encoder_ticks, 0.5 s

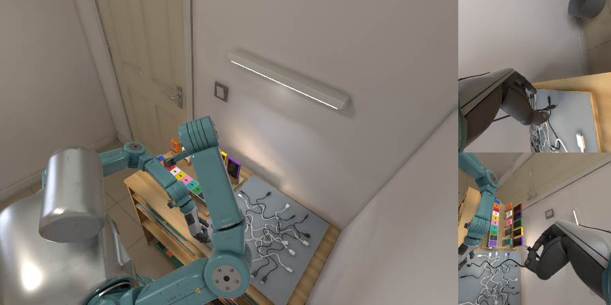R joints 131 25 -59 85 98 -99 3, 453 -87 1328, 26 -15 -96, 49 87 0, 0, tips 20 36 106, 19 53 107, 7 46 62. L joints 78 22 -86 107 64 -40 -47, 446 -97 892, 54 -32 -78, 50 86 -1, 32, tips 15 -14 124, 15 -79 125, 6 -43 74. Torso joints 259. Base. Camera 161 -456 1843, 49 50 -71, 77 -63 9
3541,2332,1382,3010,3162,916,2083,0,20,36,106,19,53,107,7,46,62,2932,2294,1073,3270,2779,1589,1517,32,15,-14,124,15,-79,125,6,-43,74,259,0,0,2048

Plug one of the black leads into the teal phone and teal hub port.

3589,2282,1313,3002,3077,879,2289,0,22,47,100,21,44,101,7,46,62,2932,2294,1073,3270,2779,1589,1516,32,15,-14,124,15,-79,125,6,-43,74,259,0,0,2048
